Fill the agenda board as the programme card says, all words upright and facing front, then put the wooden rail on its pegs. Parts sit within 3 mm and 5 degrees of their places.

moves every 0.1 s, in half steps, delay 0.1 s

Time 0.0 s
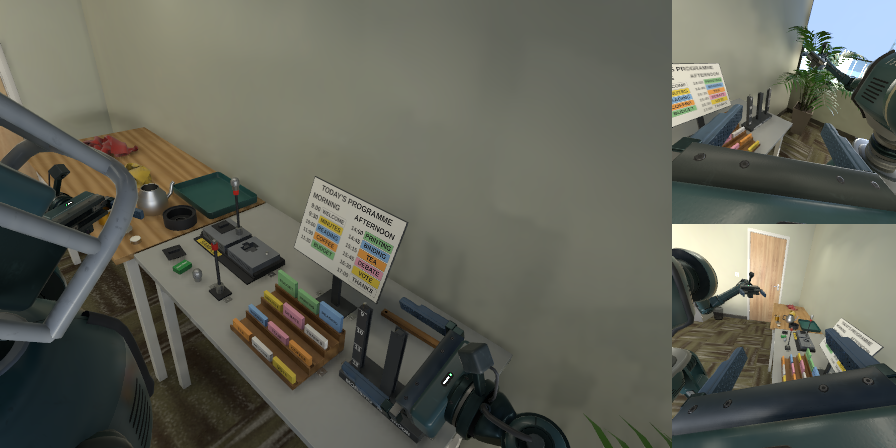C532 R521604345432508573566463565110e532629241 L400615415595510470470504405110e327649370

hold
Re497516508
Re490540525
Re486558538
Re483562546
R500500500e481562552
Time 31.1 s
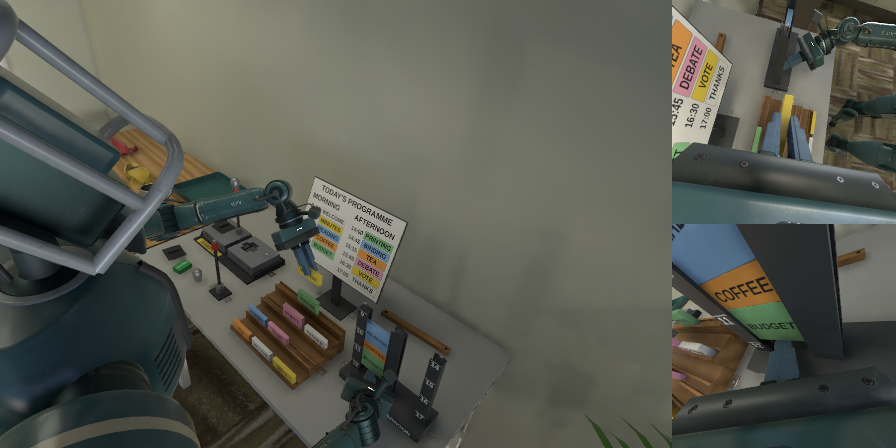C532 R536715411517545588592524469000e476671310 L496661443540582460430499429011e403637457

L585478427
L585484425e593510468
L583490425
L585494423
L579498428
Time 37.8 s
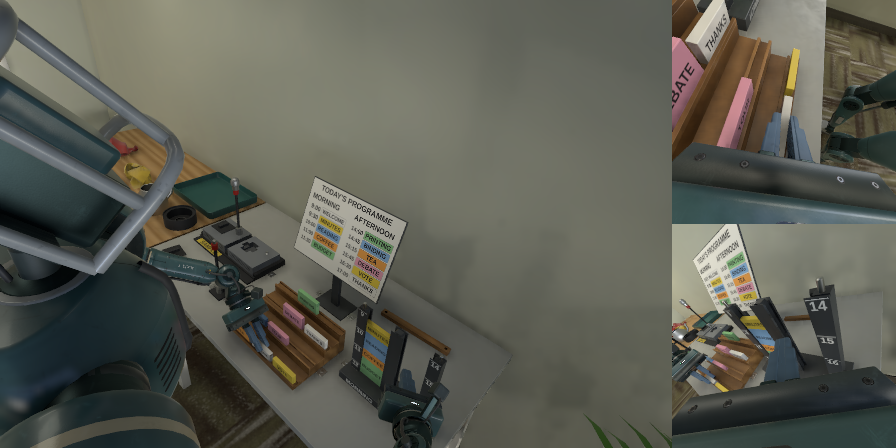C532 R549677384511529595596520483000e485672285 L464718430550571450430499429011e370649441

L512442501
L532420497
L552412493
L565412491
L569416489
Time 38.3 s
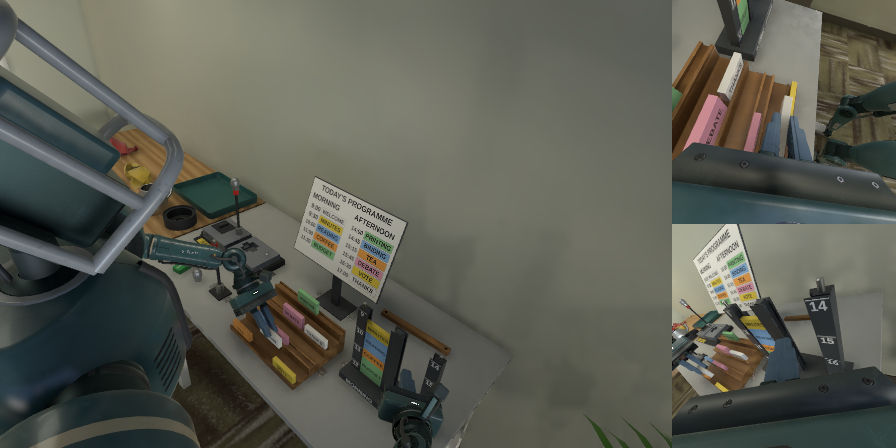C532 R549677384511529595596520483000e485672285 L472701429549571450430499429011e372644446

L575418488e560516512
L579422486
L583424484
L581428482
L583430482
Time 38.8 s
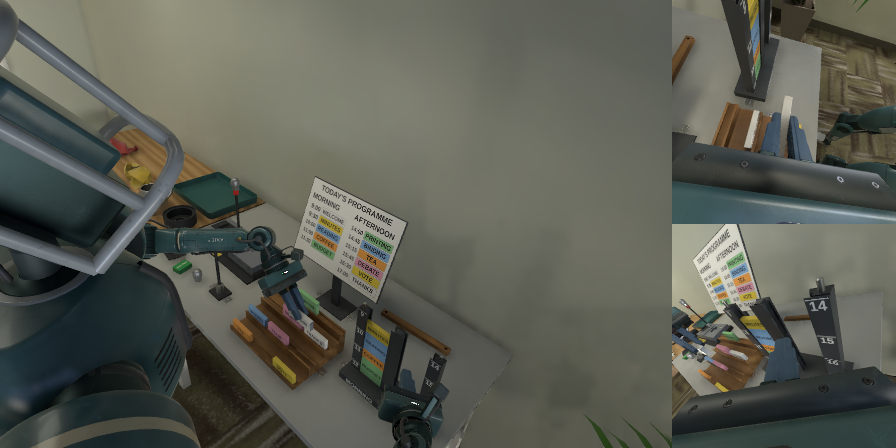C532 R549677384511529595596520483000e485672285 L492680425549571450430499429011e388647449

L586432479
L588436475
L588440473
L589446469
L591450463
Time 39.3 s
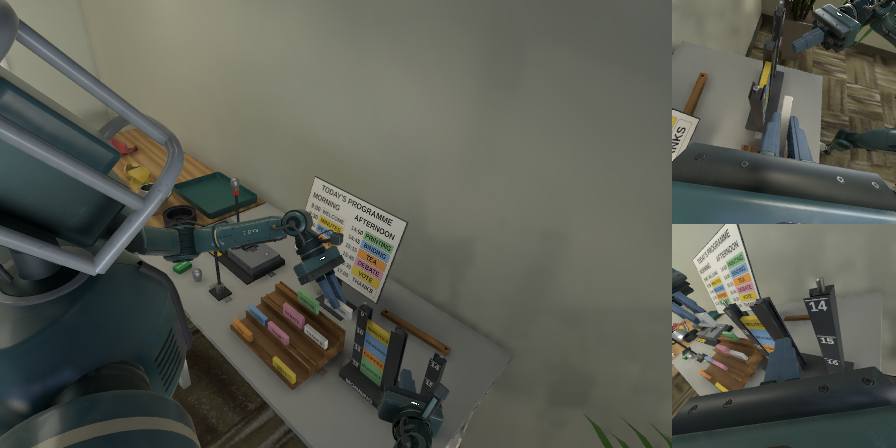C532 R549677384511529595596520483000e485672285 L515664419549571450430499429011e414646449

L586462457
L576474458
L553486464
L530496477
L511500491
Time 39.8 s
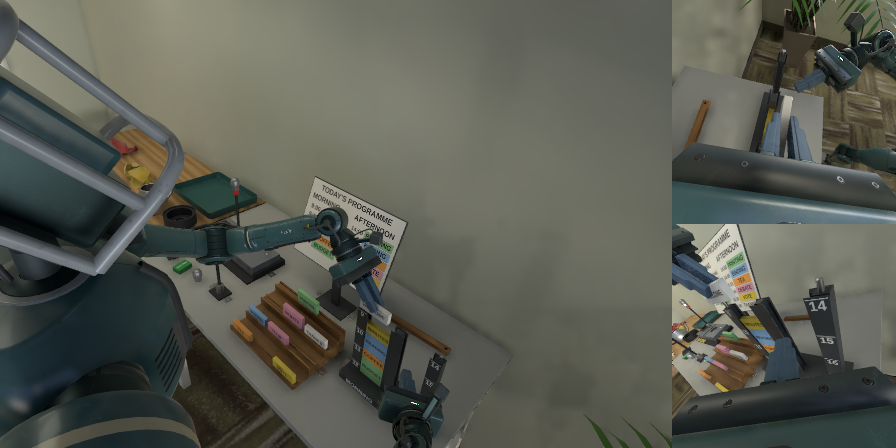C532 R549677384511529595596520483000e485672285 L533656409549571450430499429011e436642443

L504500498
hold
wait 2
L511506513
L523512524
L522516520500500498500
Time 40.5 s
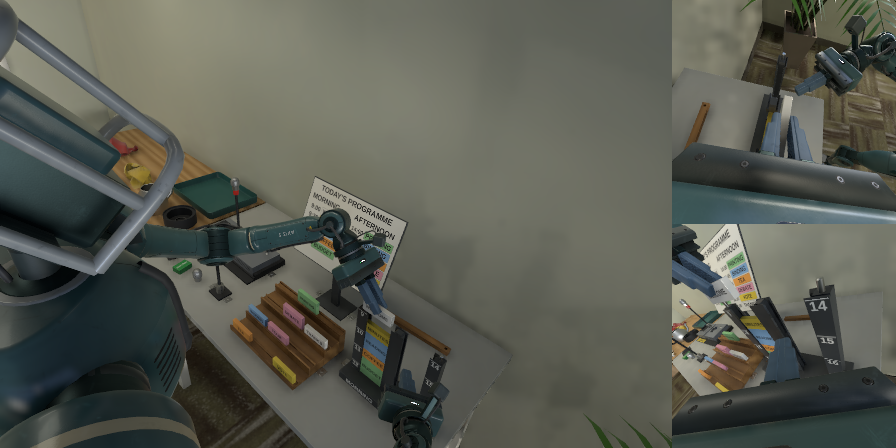C532 R549677384511529595596520483000e485672285 L535657409550571450430499429011e437642442

L511520509
L502528502
L500532502e497516488
L500538500
L500540500
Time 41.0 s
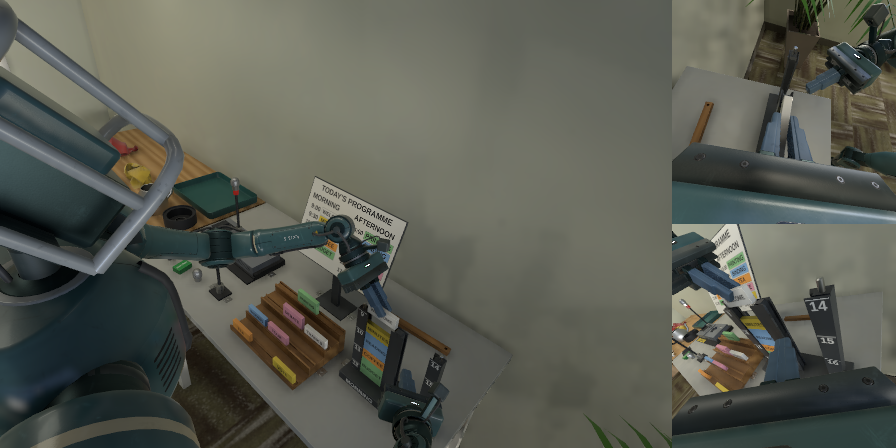C532 R549677384511529595596520483000e485671285 L538664411550571450430499429011e438644439

L502532500
L500518500500500500513
hold
hold
hold
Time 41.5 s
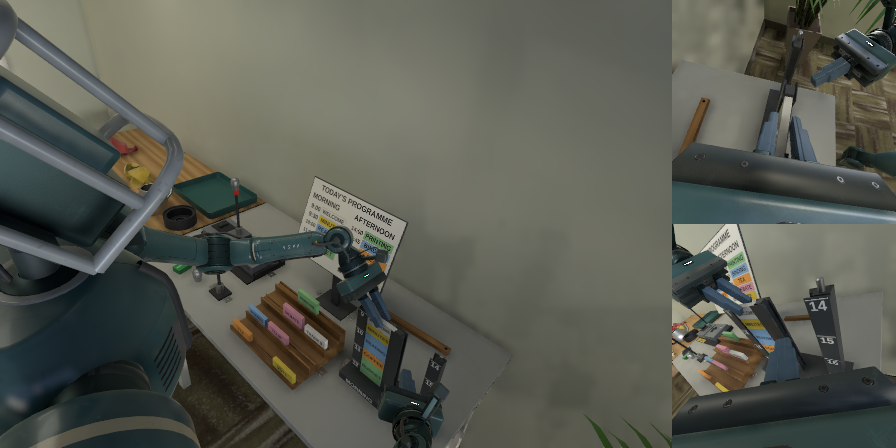C532 R549677384511529595596520483000e485671285 L538670411550571450430500429022e437646439

L500494502500500500510
L493474509
L480450516502500502500
L459438530505500506500
L438446543507500507500
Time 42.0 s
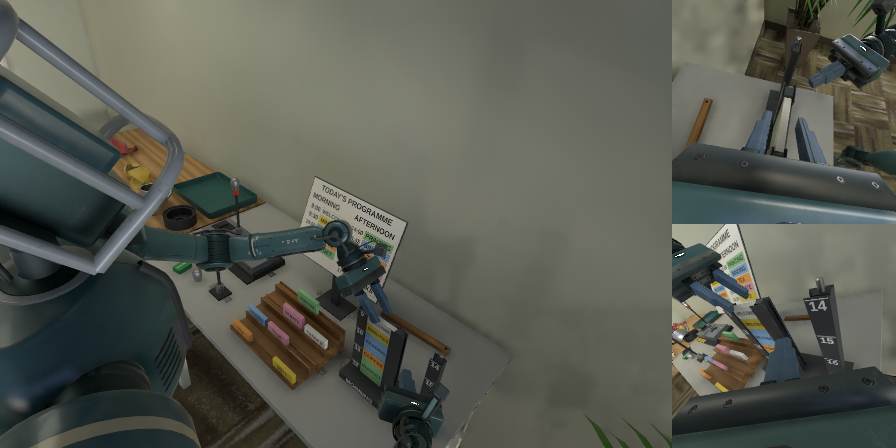C532 R549677384511529595596520483000e485671285 L536665413550571451430500429034e436644441

L422480548507500509500
L413514549507500509500
L416546545507500507500
L424566540507500507500
L433578533505502508500
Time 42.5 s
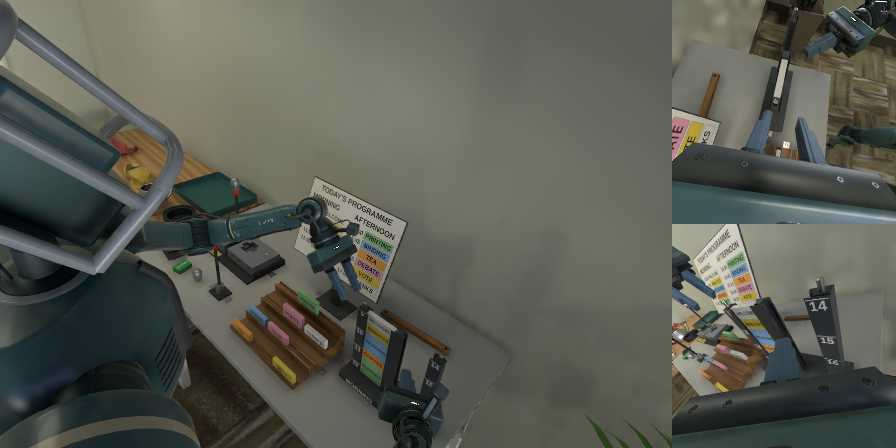C532 R549677384511529595596520483000e485671285 L515664426545578456430500428034e417642451

L441588530505502508500e439520498
L452594525505500506500
L460600520507500505500
L471594515507500505500
L481586510505500506500
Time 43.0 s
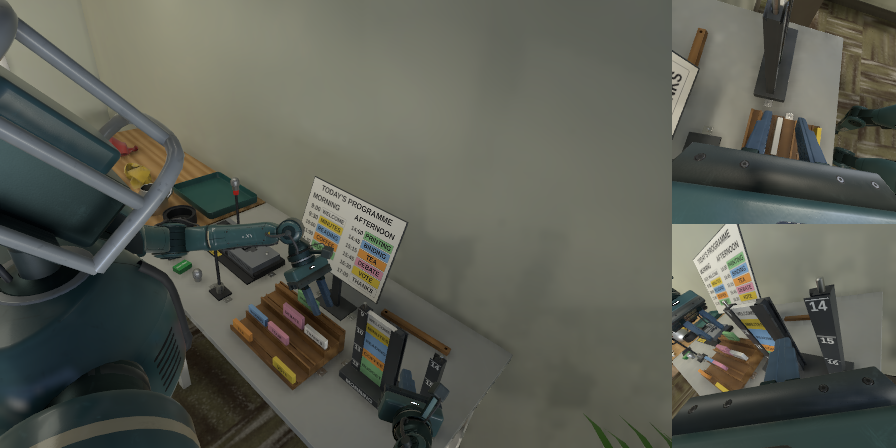C532 R549677384511529595596520483000e485671285 L502684432540582459430499429034e406646450

L492562505502500504500
L496540502
L500516500
L500506500
hold
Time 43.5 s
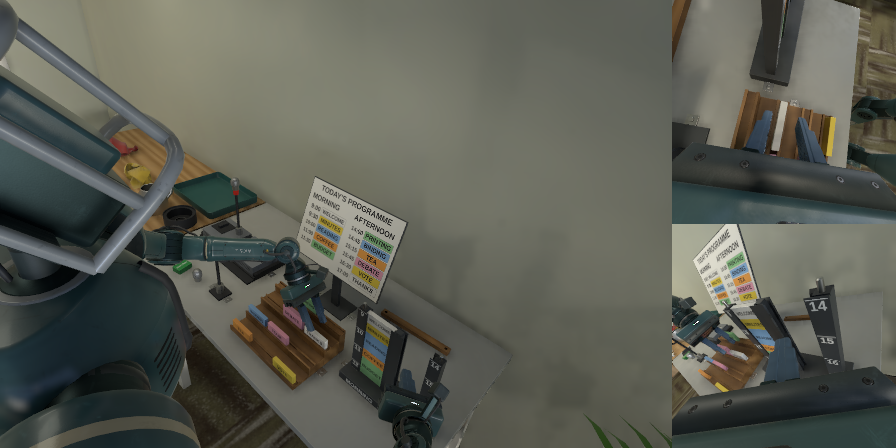C532 R549677384511529595596520483000e485671285 L499699434538584461430499429034e404649448

hold
hold
R508500515 L500524502
R517498530 L500548504502500502500
R522498540 L500552502
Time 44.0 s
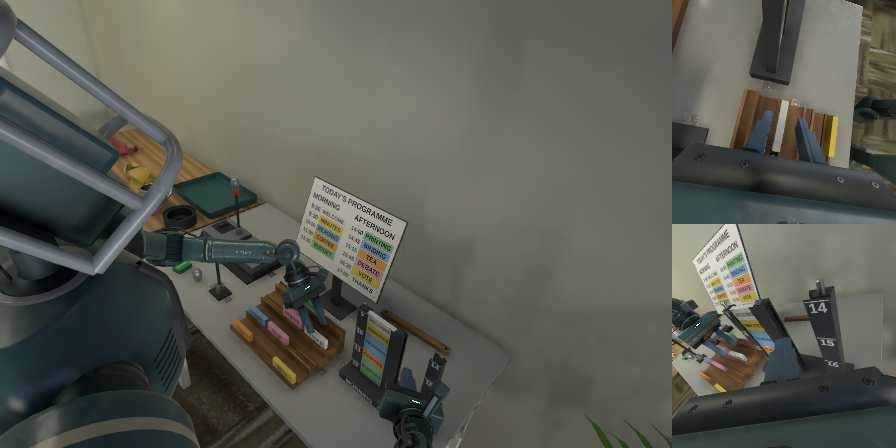C532 R550677386511529595596520483000e485671286 L499702434538584461430499429034e404650448

R522500538 L502536502500500500466
R517500528 L500520500
R512498521 L500502500
L500470498
L502438500
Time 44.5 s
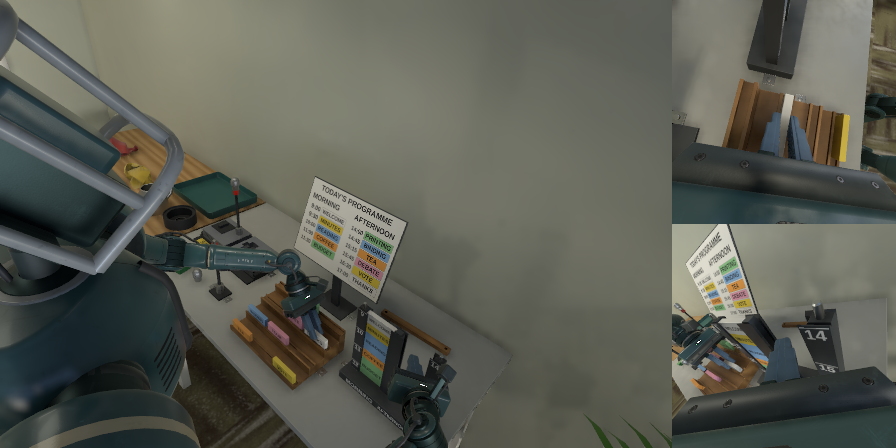C532 R554677394511529595596520483000e491669294 L499708434537584461430499429011e406652446

L506412495
R500500500 L511398491e508478519
L520394484e522480514
L530396477500500500500
L539404466
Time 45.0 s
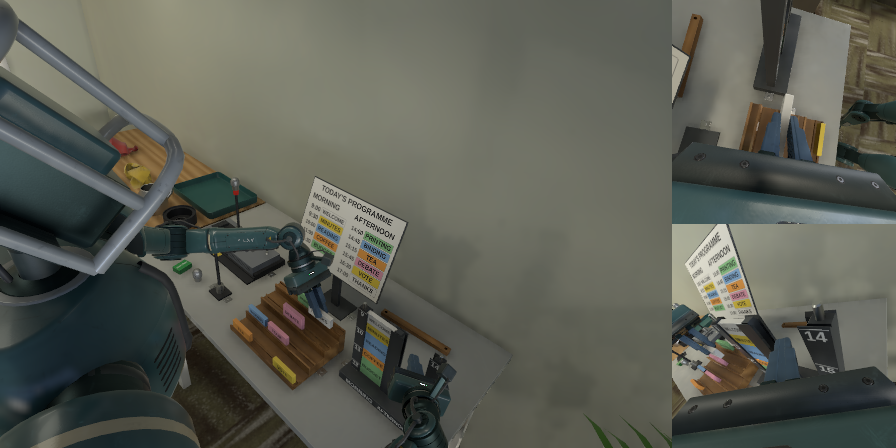C532 R554677394511529595596520483000e491669294 L504682431538584462430499429011e409645451

L550410459
L559422452
L567434447
L574446440
L578456436500500498500
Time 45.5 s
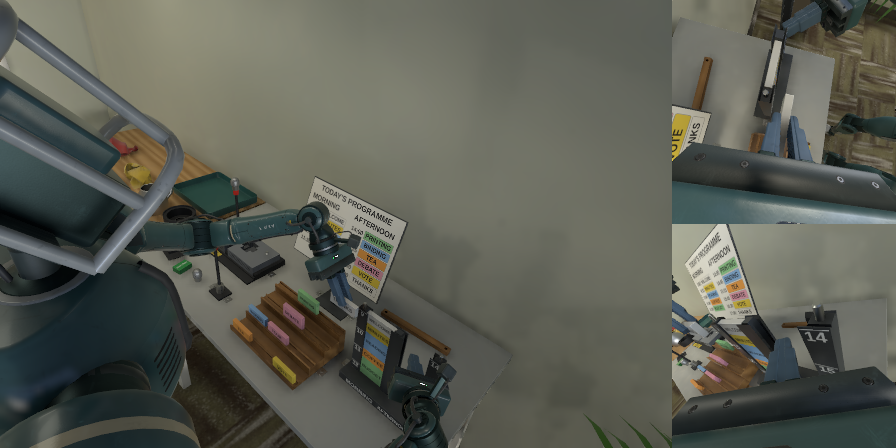C532 R554677394511529595596520483000e491669294 L517663420537584462430499429011e424641449

L584466433
L583476431
L583484431
L583490429e580480440
L578496434e570482439
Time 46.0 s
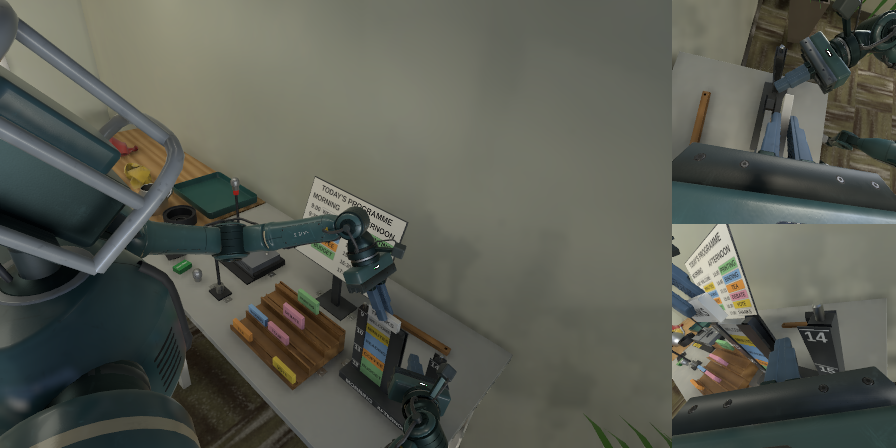C532 R554677394511529595596520483000e491669294 L541656400538584462430499429011e451634435

L568502441
L548502459
L530502475
R500500500 L511502489
hold
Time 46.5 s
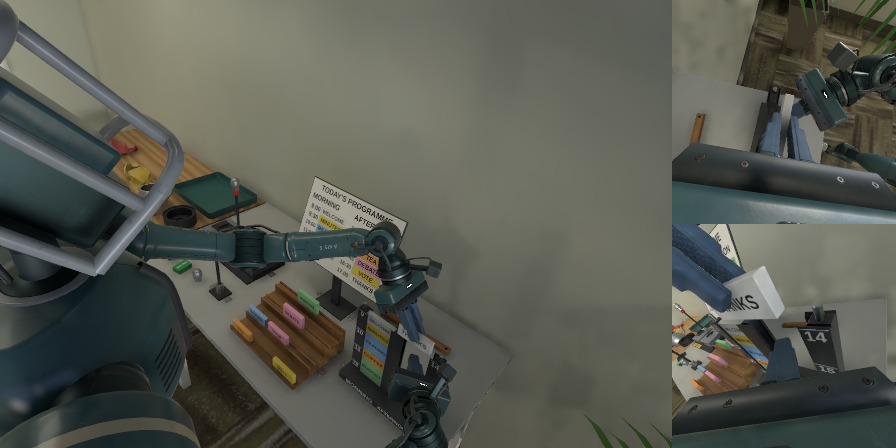C532 R554677394511529595596520483000e491669294 L552657390538584462430500429011e461631426

L500500500
hold
hold
hold
L514506515
L525514528
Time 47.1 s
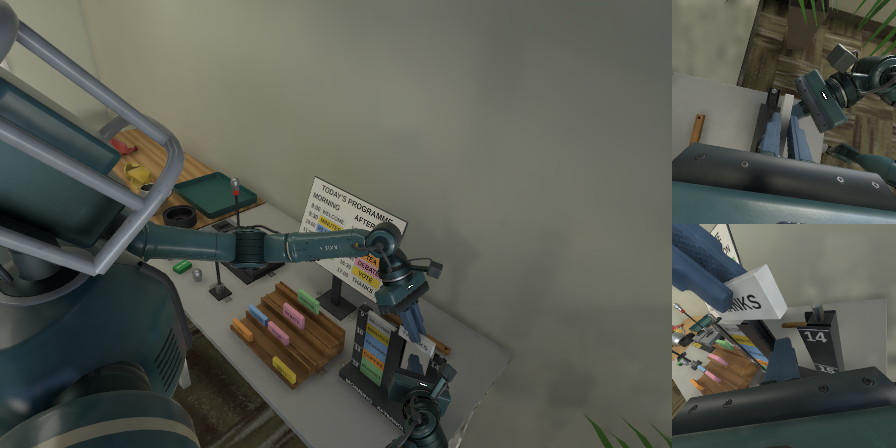C532 R554677394511529595596520483000e491669294 L553657391538584462430500429011e461630425

L523520524
L511522511
R500500500 L502526502500500500500
L500532500
L500538500
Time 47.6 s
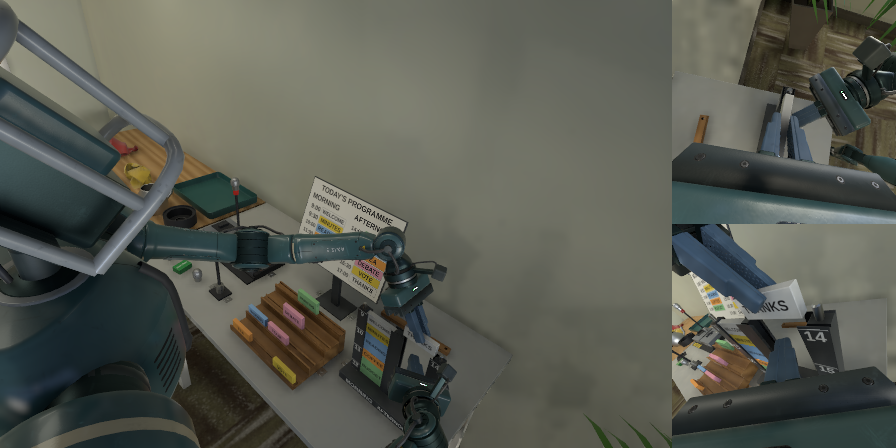C532 R554677394511529595596520483000e491669294 L556664394538584462430499429011e462630424

L500536500
L500528502
L500516500500500500513
hold
hold
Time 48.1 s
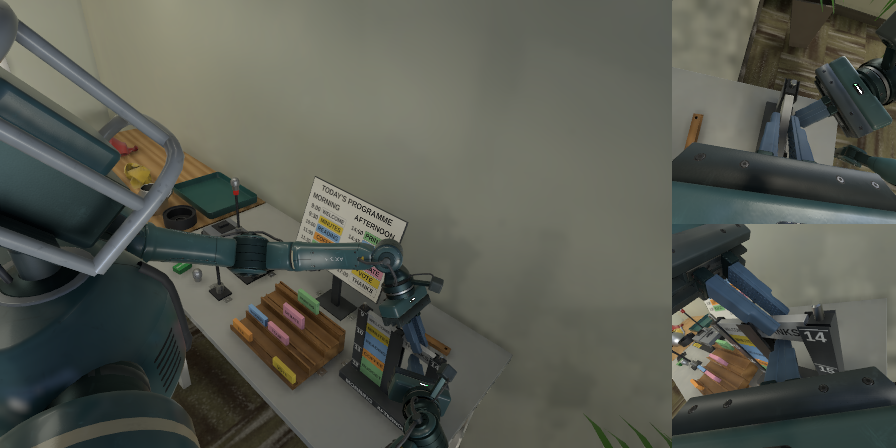C532 R554677394511529595596520483000e491669294 L556670394538584462430499429018e461633423

L500500500
L500494502500500500510
L491470507
R500504500 L475448515498500498500
R500520500498502500500 L440452522493500495500
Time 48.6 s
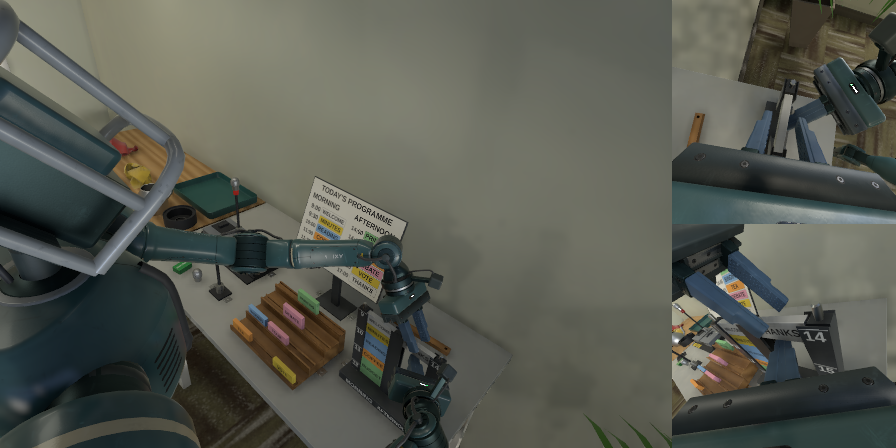C532 R555677394511529595596520483000e491669294 L554664396539584461430499429034e460632426

R500536500496502502500 L409478529493500493500e418550563
R498538500494502503500 L391502531493500495500e400560560
R500528500496502502500 L388516527493500495500
R500516500 L390530525
L392538525496500496500
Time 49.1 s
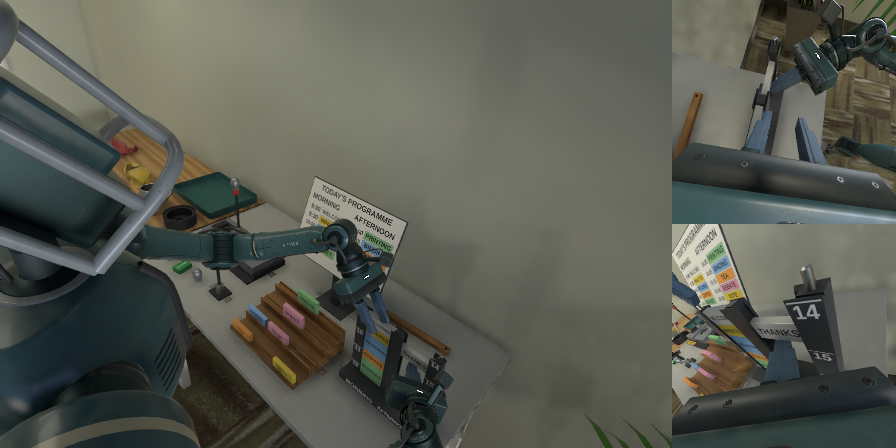C532 R555685393512532594596521481000e490669295 L528664403543580458430500428034e435644441

L394544525496500496500
L394550523496502496500
L402556522496502496500
L404562522496500496500
L410568521496500496500
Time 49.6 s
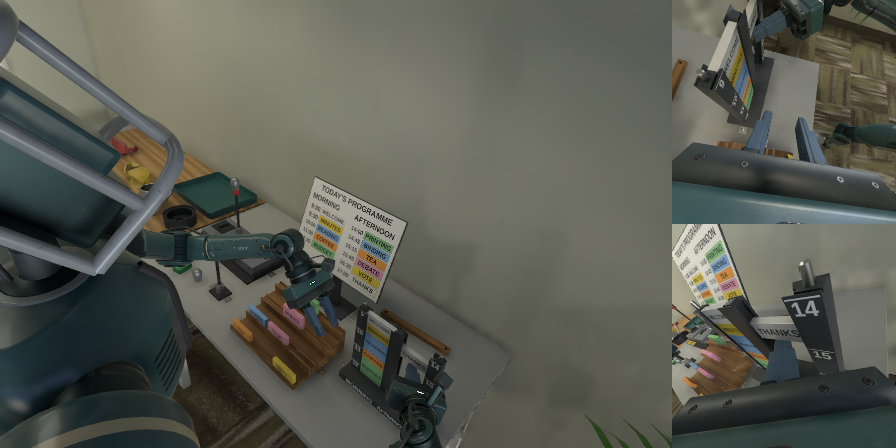C532 R554685394512532594596522481000e490669295 L501677409546576455430500428034e404650448

L413576519496500496500
L423584518496500496500e408496489
L433592515496500496500e426500483
L449596511496500496500e450506479
L467592507496500498500e470514477
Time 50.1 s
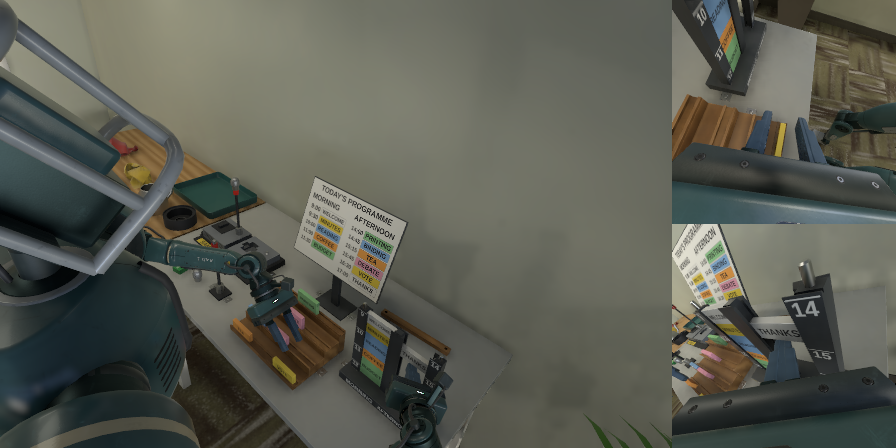C532 R554685393512532594596521481000e490669295 L482699413549573452430499429034e382649446

L482570506498500498500
L494544503
L498520500
hold
L500500500
